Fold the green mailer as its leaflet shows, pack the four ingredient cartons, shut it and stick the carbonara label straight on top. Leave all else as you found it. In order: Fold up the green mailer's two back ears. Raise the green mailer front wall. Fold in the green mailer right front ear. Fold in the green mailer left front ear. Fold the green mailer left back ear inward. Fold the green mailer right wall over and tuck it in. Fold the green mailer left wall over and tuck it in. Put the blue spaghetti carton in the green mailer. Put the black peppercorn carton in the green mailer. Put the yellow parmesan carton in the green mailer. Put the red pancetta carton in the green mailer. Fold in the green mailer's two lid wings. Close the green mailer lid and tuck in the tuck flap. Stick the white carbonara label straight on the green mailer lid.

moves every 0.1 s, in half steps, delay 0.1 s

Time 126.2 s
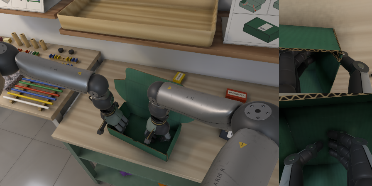C548 R508689350499600501412498547008t500486642i523512645m500512645r477513645e552583299 L458687366503599514412496547033t500522646i523470647m500471647r477472647e392581359

L495500504498500496500t500477489i500516496m500516496r500517496
L494500505498502496500t500478489
L495498502498502495500t500479490i500514497m500515496r500515496
L496496502i500514496r500515495
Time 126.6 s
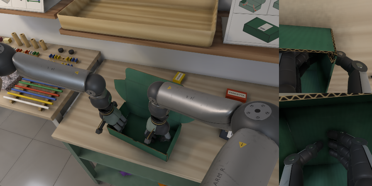C548 R508689350499600501412498547008t500486642i523512645m500512645r477513645e552583299 L457688367506599513412499547021t500515643i523475646m500476646r477477646e389582360

L496496502498500496500t500482492m500514495
L496496502498500496500i500514496m500514495r500515495
L496496502498500496500m500515495
hold
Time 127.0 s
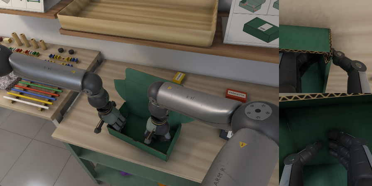C548 R508689350499600501412498547008t500486642i523512645m500512645r477513645e552583299 L457688367509599512412502548018t500513642i523476646m500477646r477478647e385582360

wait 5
Lt500485493r500516494
hold
hold
hold
hold
L502498504496500506500
L502500504492500512500
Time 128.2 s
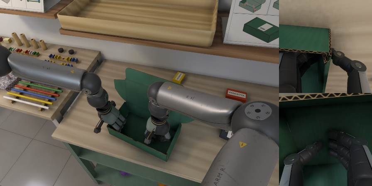C548 R508689350499600501412498547008t500486642i523512645m500512645r477513645e552583299 L457688367510599511412503548017t500512642i523477646m500478646r477478646e385582360

L502500504495498513500
L502500504499498512500
hold
Lr500514496
